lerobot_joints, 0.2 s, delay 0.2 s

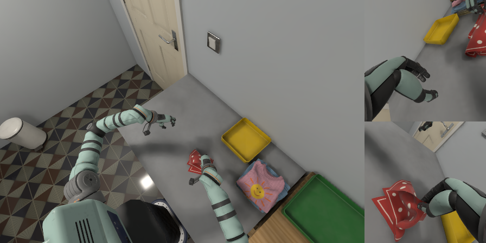R joints 85 39 -66 95 86 -64 42, 541 37 112, -1 6 -100, 61 79 4, 0, tips 14 37 102, 14 49 105, 4 45 104. L joints 39 69 -9 115 94 -91 48, 525 303 163, 4 -3 -100, -95 32 -5, 31, tips 12 -17 105, 18 -60 105, 3 -61 105. Torso joints 193. Base. Camera 394 -127 983, 22 43 -88, 78 -61 -11
{"right_j1.pos": 85.2, "right_j2.pos": 39.1, "right_j3.pos": -66.3, "right_j4.pos": 95.1, "right_j5.pos": 86.4, "right_j6.pos": -64.3, "right_j7.pos": 42.4, "right_grip.pos": 0, "right_thumb_x.pos": 14.2, "right_thumb_y.pos": 37.5, "right_thumb_z.pos": 102.4, "right_index_x.pos": 13.7, "right_index_y.pos": 49.1, "right_index_z.pos": 104.7, "right_middle_x.pos": 4.0, "right_middle_y.pos": 45.4, "right_middle_z.pos": 103.8, "left_j1.pos": 39.2, "left_j2.pos": 68.8, "left_j3.pos": -8.9, "left_j4.pos": 114.7, "left_j5.pos": 94.3, "left_j6.pos": -91.3, "left_j7.pos": 47.9, "left_grip.pos": 38, "left_thumb_x.pos": 12.4, "left_thumb_y.pos": -17.3, "left_thumb_z.pos": 104.5, "left_index_x.pos": 17.6, "left_index_y.pos": -60.4, "left_index_z.pos": 105.3, "left_middle_x.pos": 3.3, "left_middle_y.pos": -60.7, "left_middle_z.pos": 105.2, "t1.pos": 193.0, "forward.pos": 0.0, "left.pos": 0.0, "turn_left.pos": 0.0}

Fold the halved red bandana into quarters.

{"right_j1.pos": 82.3, "right_j2.pos": 43.6, "right_j3.pos": -66.7, "right_j4.pos": 101.7, "right_j5.pos": 83.1, "right_j6.pos": -64.1, "right_j7.pos": 46.1, "right_grip.pos": 0, "right_thumb_x.pos": 16.1, "right_thumb_y.pos": 56.9, "right_thumb_z.pos": 92.0, "right_index_x.pos": 17.0, "right_index_y.pos": 31.3, "right_index_z.pos": 96.8, "right_middle_x.pos": 4.2, "right_middle_y.pos": 38.9, "right_middle_z.pos": 100.5, "left_j1.pos": 43.6, "left_j2.pos": 62.8, "left_j3.pos": -12.3, "left_j4.pos": 107.9, "left_j5.pos": 93.8, "left_j6.pos": -89.7, "left_j7.pos": 37.0, "left_grip.pos": 38, "left_thumb_x.pos": 12.3, "left_thumb_y.pos": -17.4, "left_thumb_z.pos": 104.5, "left_index_x.pos": 17.7, "left_index_y.pos": -60.3, "left_index_z.pos": 105.3, "left_middle_x.pos": 3.3, "left_middle_y.pos": -60.6, "left_middle_z.pos": 105.2, "t1.pos": 193.0, "forward.pos": 0.0, "left.pos": 0.0, "turn_left.pos": 0.0}
